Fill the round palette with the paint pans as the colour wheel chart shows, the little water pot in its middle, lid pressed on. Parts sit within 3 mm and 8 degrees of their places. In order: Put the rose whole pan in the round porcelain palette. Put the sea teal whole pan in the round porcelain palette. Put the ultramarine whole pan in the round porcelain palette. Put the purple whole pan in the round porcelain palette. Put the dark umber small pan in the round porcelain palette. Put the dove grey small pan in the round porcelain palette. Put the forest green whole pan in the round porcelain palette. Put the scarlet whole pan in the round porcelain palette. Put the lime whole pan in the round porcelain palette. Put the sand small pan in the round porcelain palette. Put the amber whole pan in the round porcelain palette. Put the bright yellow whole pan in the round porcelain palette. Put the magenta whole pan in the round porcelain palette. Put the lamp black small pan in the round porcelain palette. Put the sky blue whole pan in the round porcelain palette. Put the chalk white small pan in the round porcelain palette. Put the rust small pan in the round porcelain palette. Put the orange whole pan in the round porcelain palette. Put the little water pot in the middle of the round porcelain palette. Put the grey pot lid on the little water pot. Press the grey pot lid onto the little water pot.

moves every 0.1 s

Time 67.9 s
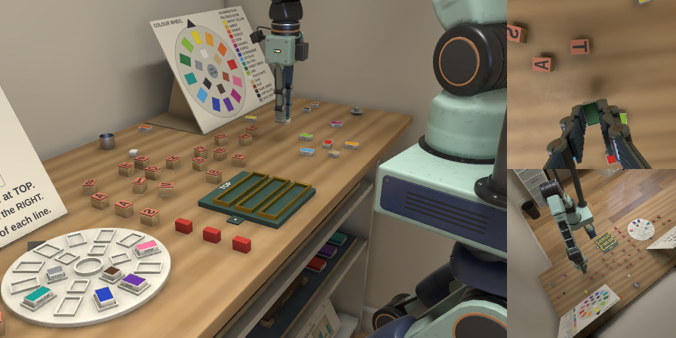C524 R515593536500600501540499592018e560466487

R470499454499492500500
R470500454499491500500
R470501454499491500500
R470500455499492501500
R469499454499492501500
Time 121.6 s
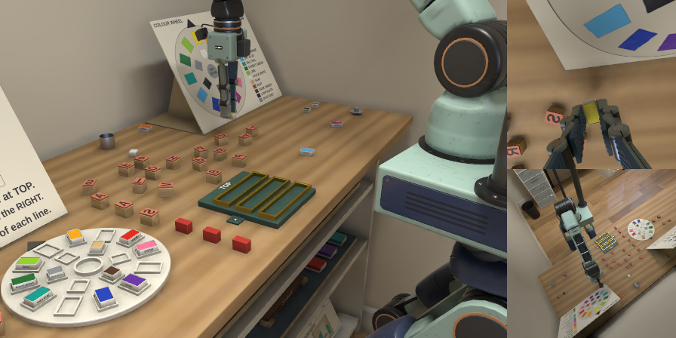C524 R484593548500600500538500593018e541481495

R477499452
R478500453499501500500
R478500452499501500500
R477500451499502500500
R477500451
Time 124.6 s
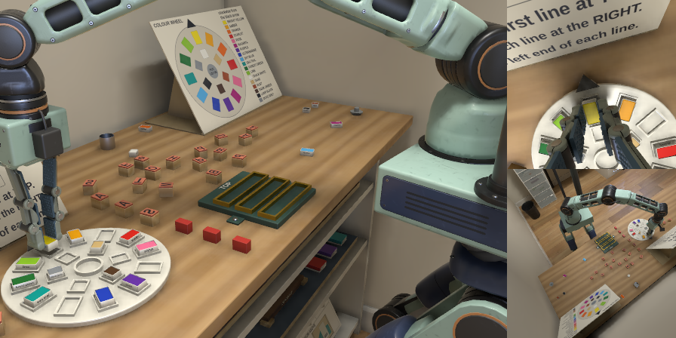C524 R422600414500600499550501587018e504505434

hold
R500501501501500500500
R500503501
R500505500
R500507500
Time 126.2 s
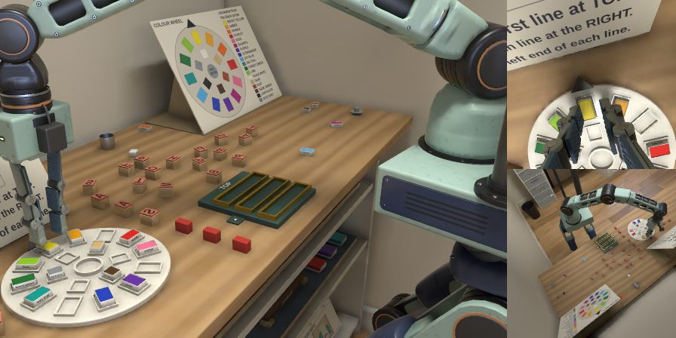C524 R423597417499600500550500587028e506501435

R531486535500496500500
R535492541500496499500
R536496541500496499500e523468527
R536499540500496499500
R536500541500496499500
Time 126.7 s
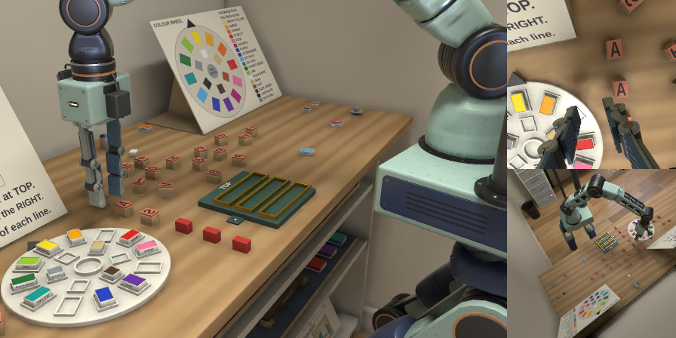C524 R442593438499600500543501590033e519481448

R536500541500496499500
R536500542500496499500
R536500542501496499500
R536500541501496499500
R537500542500496499500
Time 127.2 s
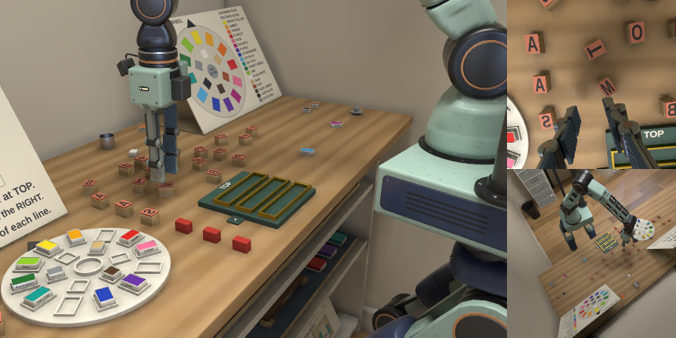C524 R462593461499600500535500594033e533470459

R536499542500496499500
R536500542501496499500
R536500542501496499500
R536500542500496499500
R536500542500496499500
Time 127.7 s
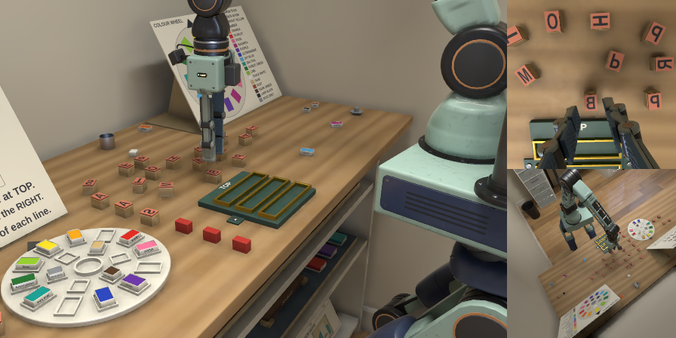C524 R482593484500600500528501596033e545464467

R536500542501496500500
R537500542501496500500
R536500541500496499500
R535500541500496499500
R536500542501496499500
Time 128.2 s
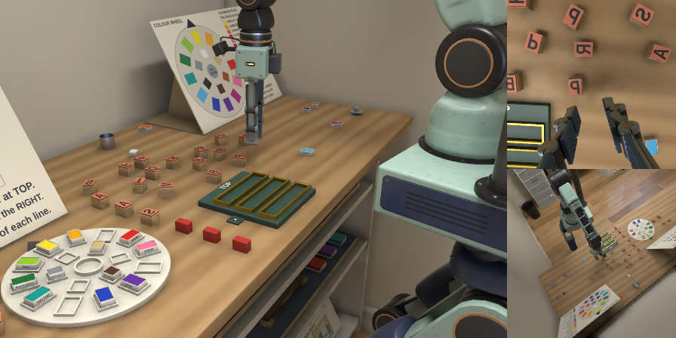C524 R500593504500600499521501598033e556461474

R537500542501496500500
R536500541501496500500
R536500541500496499500
R536500542500496499500
R537500543501496499500
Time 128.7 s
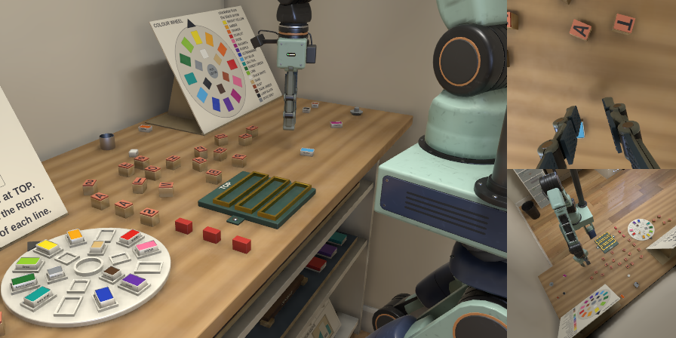C524 R522593530500600499512501599033e564462482

R536500541501496499500
R536500541501496500500
R536501542501496500500
R537501542501496499500
R535503540500496499500
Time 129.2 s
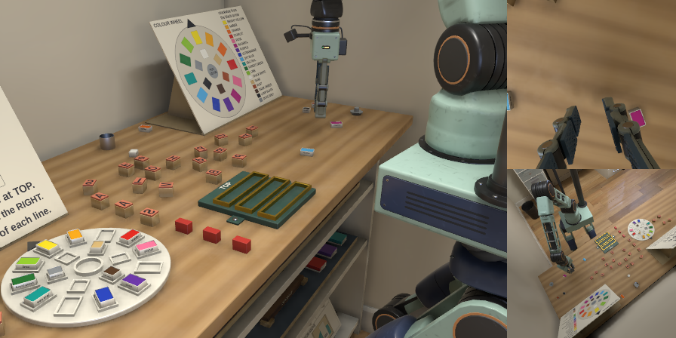C524 R542593552500600500504500600033e571466492

R533507538501496500500
R524513527501497500500
R514516516501498500500
R506511507
hold
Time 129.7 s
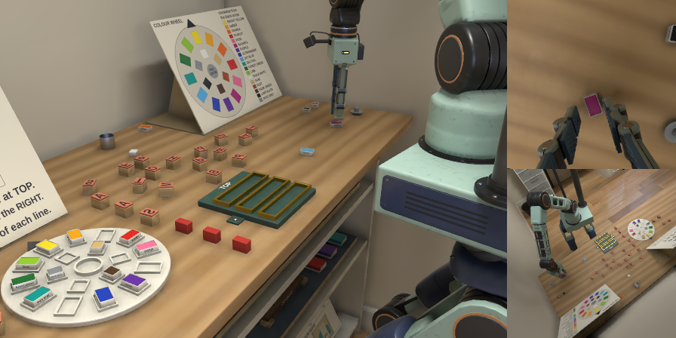C524 R553599565500600499499501600033e575472502

hold
hold
R498505501500496499500
R498510501500493500500
R498514501500494500500
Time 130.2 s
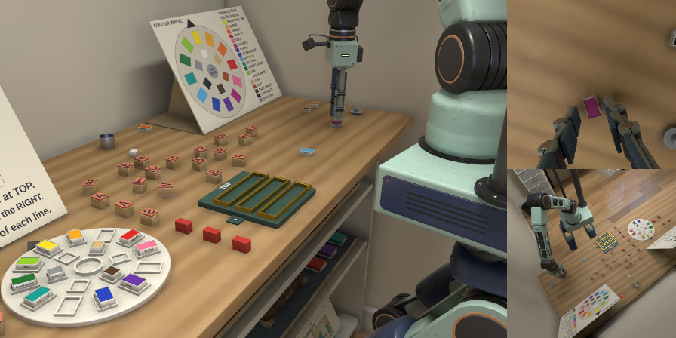C524 R553601565500600500494500600033e575473503

R500514500
R500509500
hold
hold
hold
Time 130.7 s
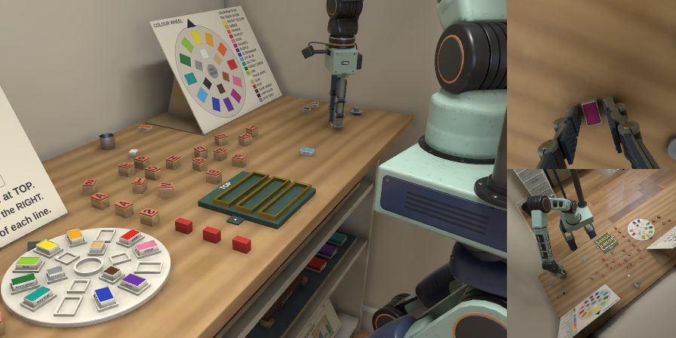C524 R553605565500600500492500600033e575475505

R500500500500500500479
hold
hold
hold
hold
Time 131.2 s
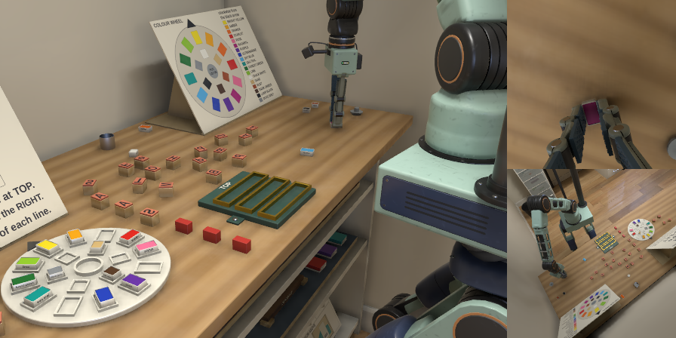C524 R553605565500600500492500600018e575475505

hold
R499497499
R498485498
R496473494
R488473479500501500500
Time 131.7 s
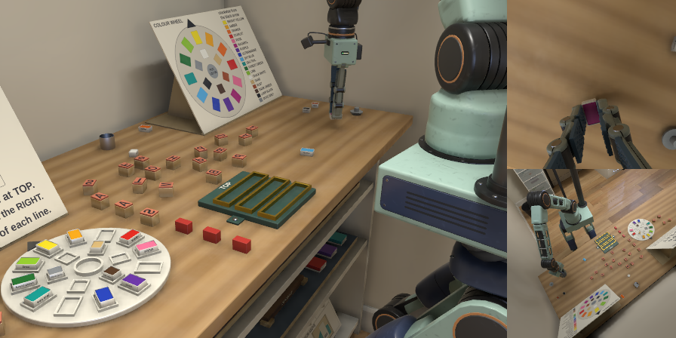C524 R551597563500600500492500600018e575472501

R479480462
R474489454
R473495453
R473499452499501500500
R473500452
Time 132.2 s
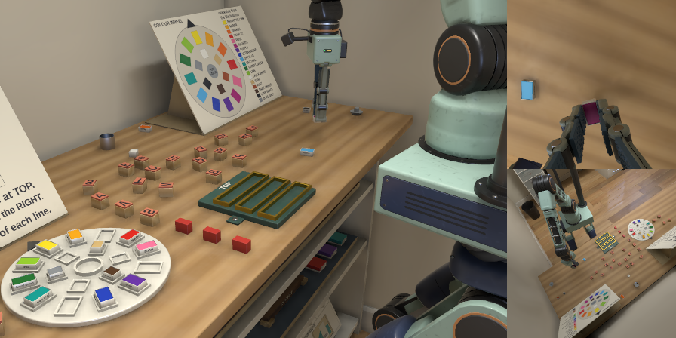C524 R537593538501600501494499600018e571462485

R473500452
R473500451
R473500451499501501500
R473500451
R473500452
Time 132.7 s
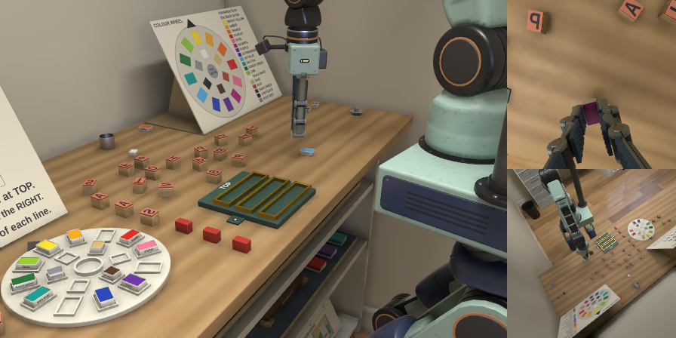C524 R522593511500600501495499600018e567458473

R472500452499501500500
R473500452
R473500451
R473500451
R473500451498501500500
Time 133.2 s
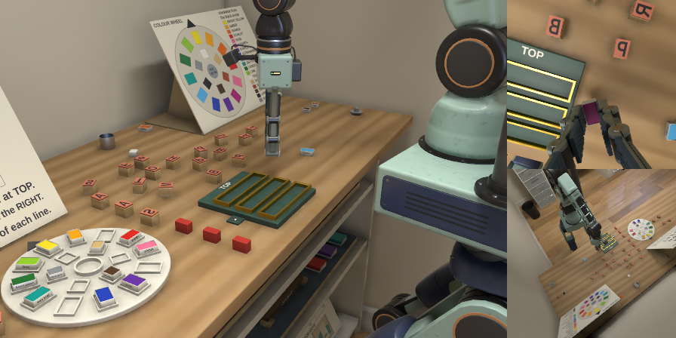C524 R507593484501600501496499600018e562457464

R473500452
R473500451
R473500451499501501500
R473500452
R472500451
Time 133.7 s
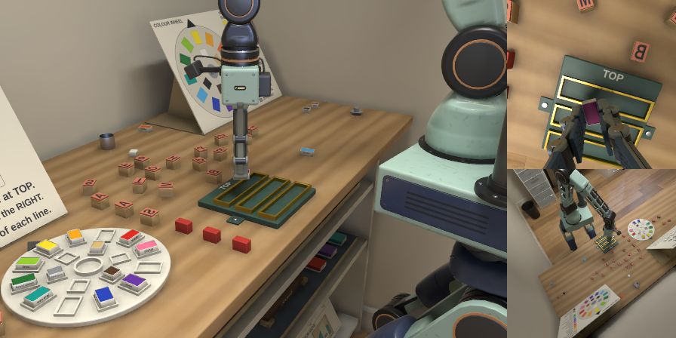C524 R493593458501600500498500600018e553458459

R473501452
R473500452
R474500451499501500500
R473500451
R473500452500501501500
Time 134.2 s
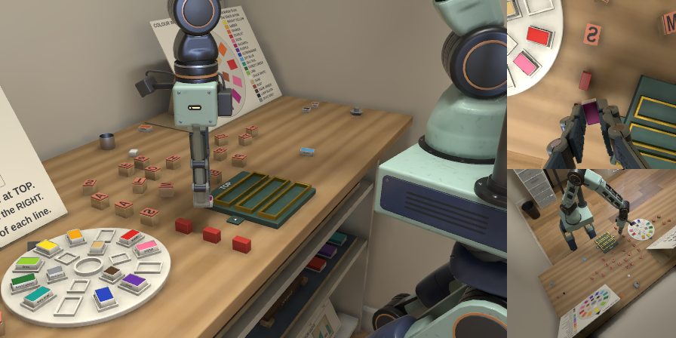C524 R479593434501600500499500600018e541464451

R473501451
R474502452
R474505453499501500500
R475508456
R482515469
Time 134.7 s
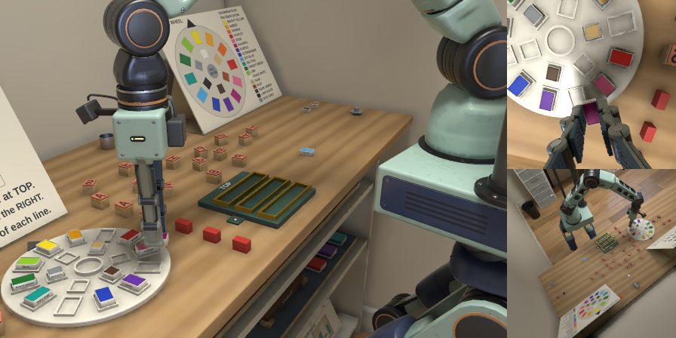C524 R464595406501600500500500600018e527473440

R490519482
R496513494
hold
R501500500
hold
